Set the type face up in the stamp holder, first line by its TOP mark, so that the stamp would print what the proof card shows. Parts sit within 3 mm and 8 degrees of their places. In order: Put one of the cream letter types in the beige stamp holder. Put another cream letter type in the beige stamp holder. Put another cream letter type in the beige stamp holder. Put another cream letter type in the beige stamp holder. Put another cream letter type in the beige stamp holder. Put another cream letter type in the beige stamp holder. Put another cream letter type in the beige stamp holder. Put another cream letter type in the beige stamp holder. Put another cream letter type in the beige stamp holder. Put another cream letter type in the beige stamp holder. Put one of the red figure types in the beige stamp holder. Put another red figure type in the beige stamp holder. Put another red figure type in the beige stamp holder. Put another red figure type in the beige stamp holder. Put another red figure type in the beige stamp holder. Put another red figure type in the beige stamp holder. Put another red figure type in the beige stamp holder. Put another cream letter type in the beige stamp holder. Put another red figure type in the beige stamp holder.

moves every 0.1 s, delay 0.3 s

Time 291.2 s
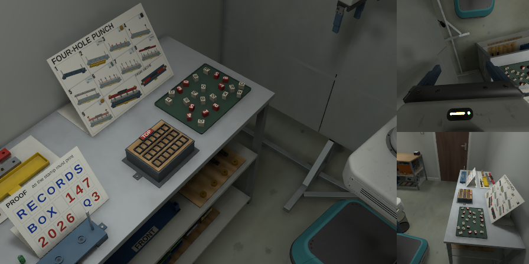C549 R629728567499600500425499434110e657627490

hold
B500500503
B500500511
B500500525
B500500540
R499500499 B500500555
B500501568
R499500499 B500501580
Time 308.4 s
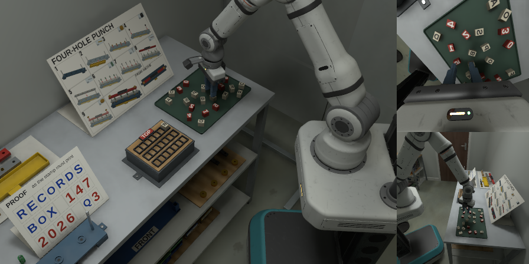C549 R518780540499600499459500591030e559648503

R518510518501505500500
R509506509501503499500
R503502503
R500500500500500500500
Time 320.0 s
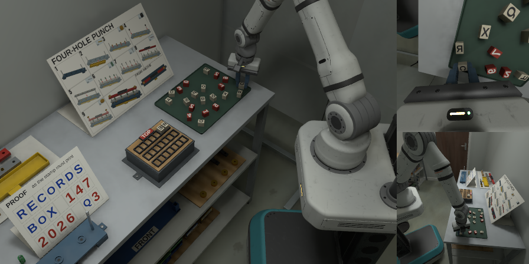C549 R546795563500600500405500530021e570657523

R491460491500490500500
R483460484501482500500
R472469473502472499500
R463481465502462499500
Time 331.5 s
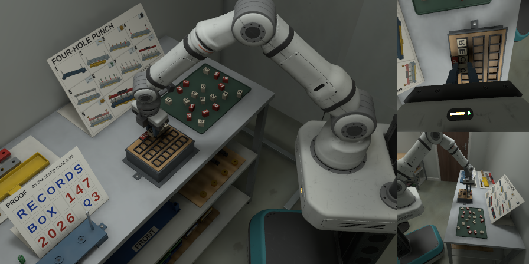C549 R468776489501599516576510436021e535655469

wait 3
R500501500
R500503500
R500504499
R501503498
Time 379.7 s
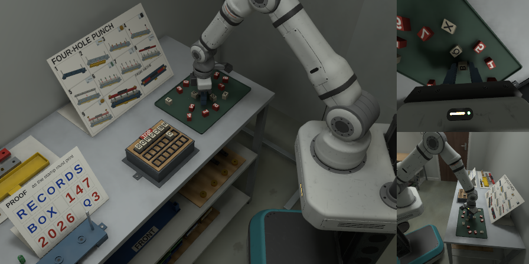C549 R509794543500600500509500400030e549660509

hold
hold
hold
hold
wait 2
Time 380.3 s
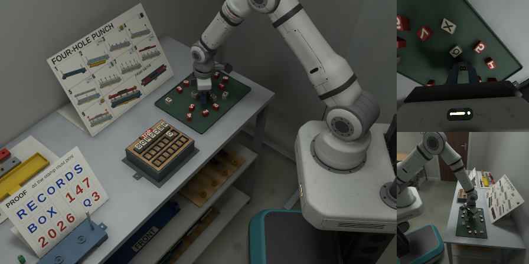C549 R509795543500600500509500400022e549660509

hold
R500496500
R500490500
R500479499500502500500
R498468496500505500500
R496461490499513500500
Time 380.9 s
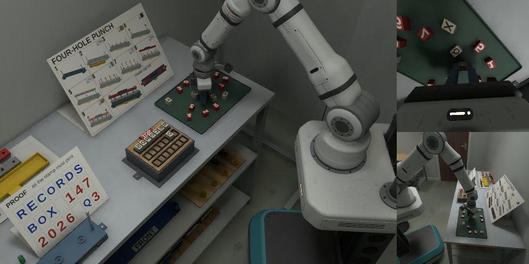C549 R509794543500600500509500400021e549660509

R493460484498522500500
R489469477497531499500
R486481471497537499500
R484492469497541499500
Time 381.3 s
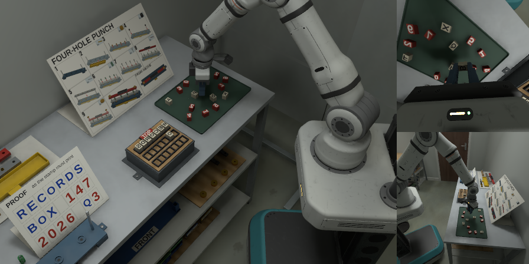C549 R508779540500600499495499400021e554652504

R485497468496543499500
R485500468496543498500
R485500468496543497500
R485500468497543497500
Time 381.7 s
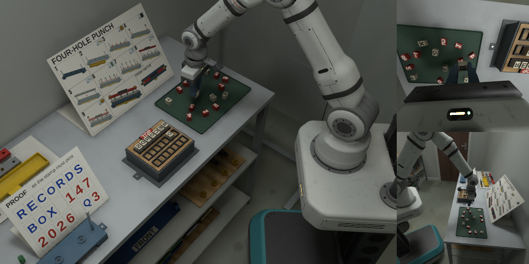C549 R502772528500600495442496419021e555647496

R485500469497543497500
R485500469496543496500
R485500468496543495500
R485500468496542495500
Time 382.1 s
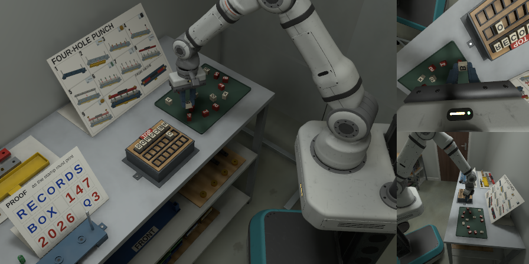C549 R495772514500600490404497471021e551647490

R486500470497540495500
R488500475497534495500
R491501481497526496500
R495507488498516498500
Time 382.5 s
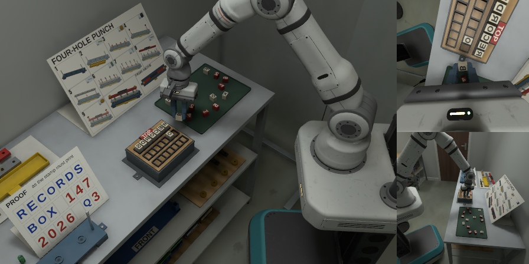C549 R488772500499599485406505534021e548647485

R498512495500508499500
R499511498500503500500
R500508500
hold
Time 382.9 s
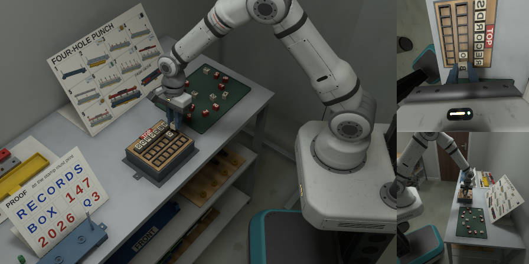C549 R485774493499598482423511562021e545649482

R500501500
hold
hold
hold
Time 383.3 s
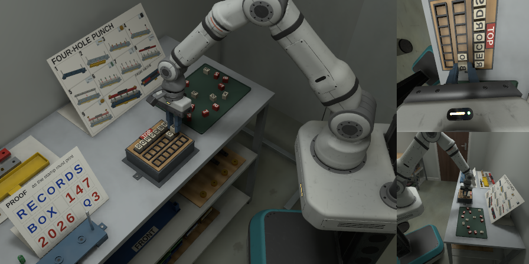C549 R485777493499598482424511564021e543651482

R500501500
R500503499
R500504499
R500503501
R500502503
R500503502505500499500
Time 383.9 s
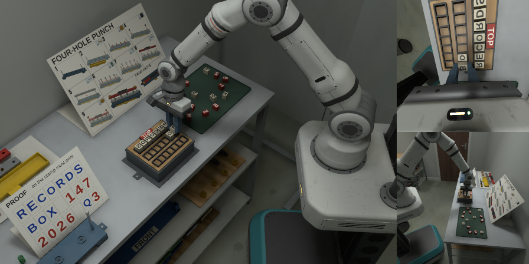C549 R485778493499598482424511564021e543651482

R500504500510500499500
R499504499511500500500
R499503498510500500500
R499501499506500500500
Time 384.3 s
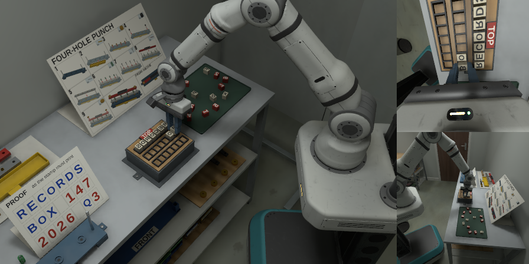C549 R485779493500599485424510564021e542651482

R500500499502500500500
hold
hold
hold
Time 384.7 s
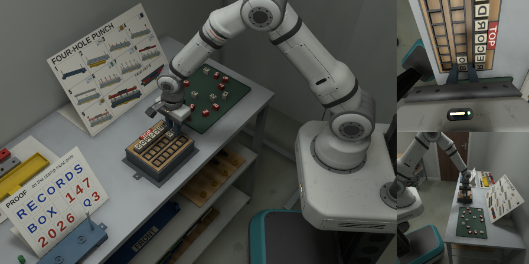C549 R485781493500600499424501565021e541651477

R500500500500500500510
R500500500500500500509
hold
hold
R501499500
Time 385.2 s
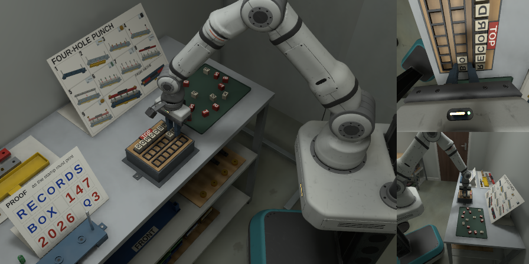C549 R485781493500600499424501565021e541651477

R501495500
R500490501
R501486502500498500500
R504485505500495500500
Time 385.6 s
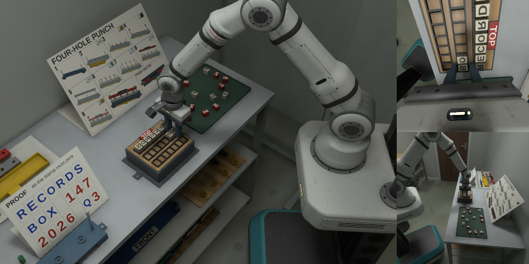C549 R485781492500600499424501565030e541651477

R512490515500487500500
R520496526500478500500
R529501538500468500500
R536503546501459500500
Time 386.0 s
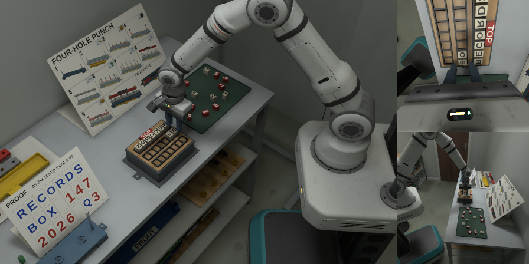C549 R486775494500600499420500560030e545648477

R540507551501454500500
R541512552501453499500
R541515552500453499500
R541516552500453500500
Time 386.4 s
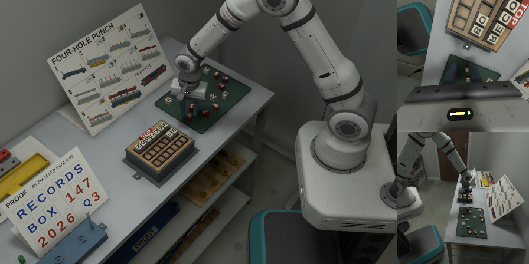C549 R500776512500600499401500512030e551645485

R541517551501454500500
R538517547501457499500
R530515538501465499500
R521512528501475500500
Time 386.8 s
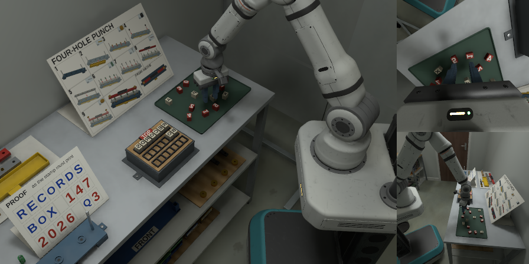C549 R517782534499600499417499445030e557647499

R512507516501486500500
R505504506500494500500
R501502501500498499500
hold
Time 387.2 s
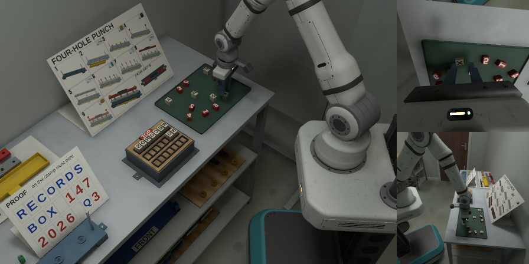C549 R529788549500600500450500413030e562651511

hold
R500499500
hold
hold
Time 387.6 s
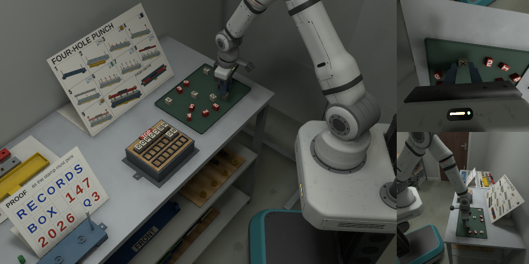C549 R530789550500600500453500412030e562652512

R500503500
R500507500
R500511500
R501512500
R501510500
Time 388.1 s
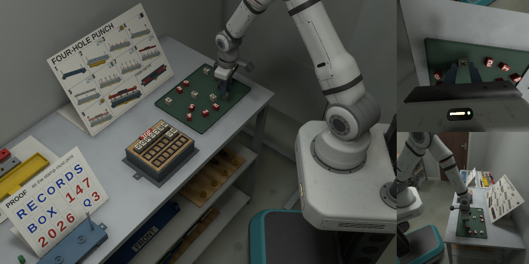C549 R530789550500600500453500412030e562652512

R500506500
R500503500
hold
hold
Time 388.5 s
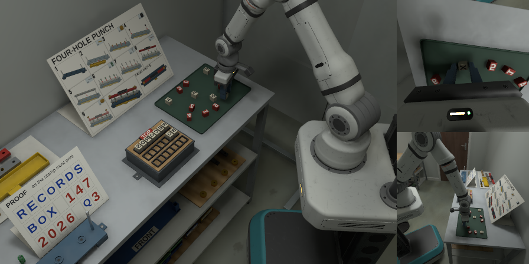C549 R530794550501600500453500412030e560655514

R500500499500500501470
hold
hold
hold
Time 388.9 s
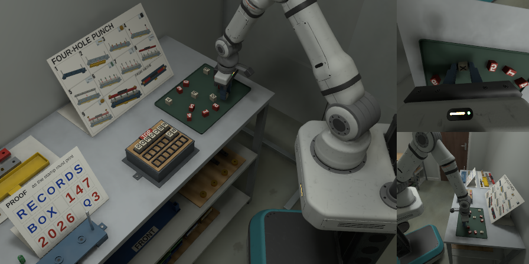C549 R530795550500600500453500412030e559656515

hold
hold
hold
hold
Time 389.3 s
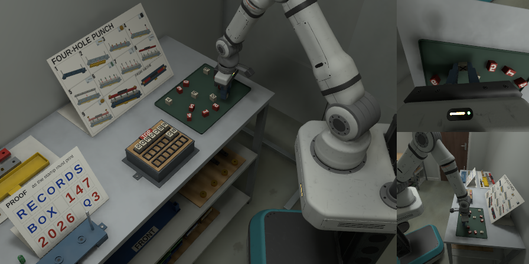C549 R530795550500600500453500412021e560656515

R500496500
R500490500
R499478499500501500500
R497467497500503500500
R492461489499508499500
R484461480498516499500
R474470468498525500500
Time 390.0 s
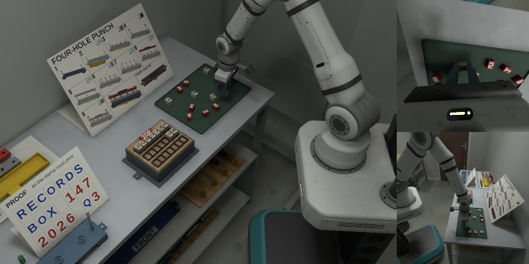C549 R530790550500600500452500412021e561653512

R466481458497533500500
R461491451496538499500
R459498449495540498500
R459500448495541498500
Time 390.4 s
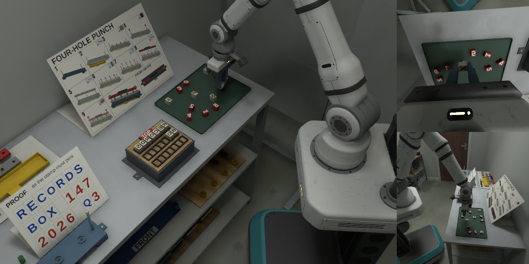C549 R523774541500600498433499426021e564644501

R459501447495541498500
R459501447495541497500
R458501448495541496500
R460500450496539496500
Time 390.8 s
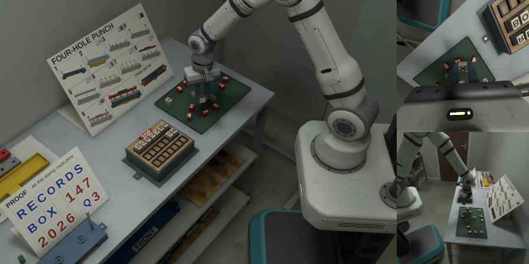C549 R506772519500600492403499476021e557644491

R463501454496536496500
R471501463496529497500
R479503475497521497500
R489507486499512498500
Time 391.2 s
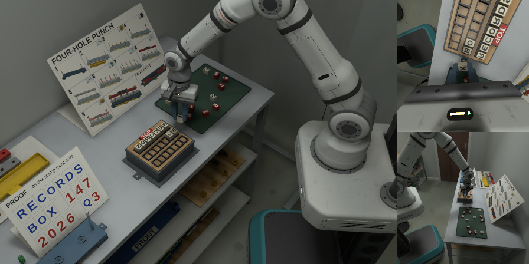C549 R488772497500599486406505535021e547647482

R496512494
R499512499500501501500
R500508501
R500504500
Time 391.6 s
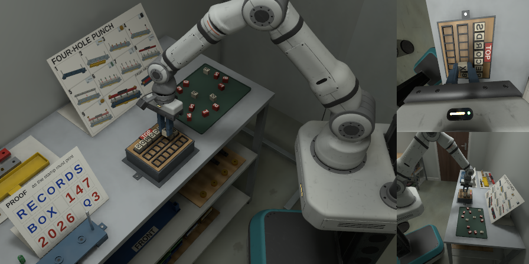C549 R479773485500598483423511563021e542651477

R500501500
hold
hold
hold
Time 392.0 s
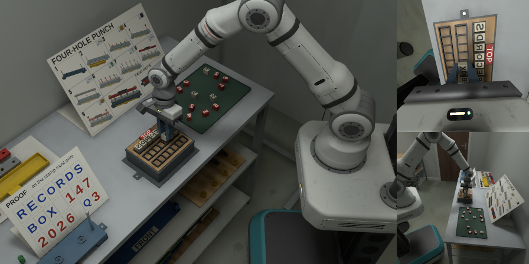C549 R478777485499598483424510564021e540652477

R500500500
R500502500499500499500
R500504500
R500504502
R500502503501499500500
R500502502504499500500
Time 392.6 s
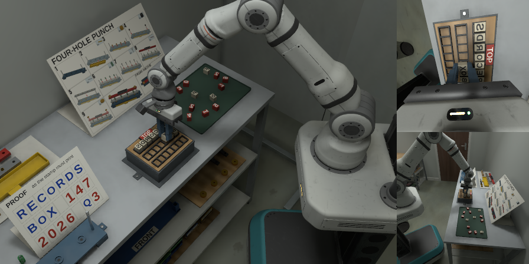C549 R478778485500598482424512564021e539653478

R500503500509500499500
R499504499511500499500
R499504498511500500500
R499502499507500500500
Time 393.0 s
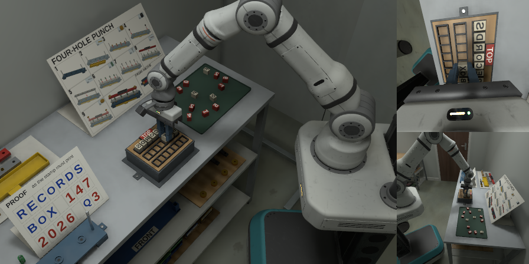C549 R478779485500599486423509563021e539653478

R499500499503500500500
R500500500
hold
R500500500500500500510
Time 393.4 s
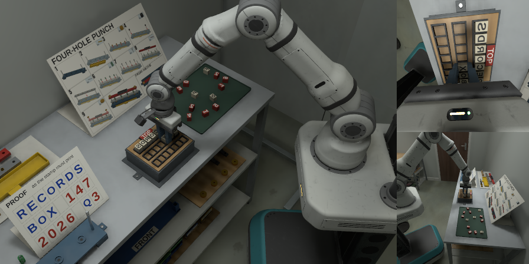C549 R478780485501600499423502564021e538653473

R500500500500500500509
hold
hold
hold
R501497500
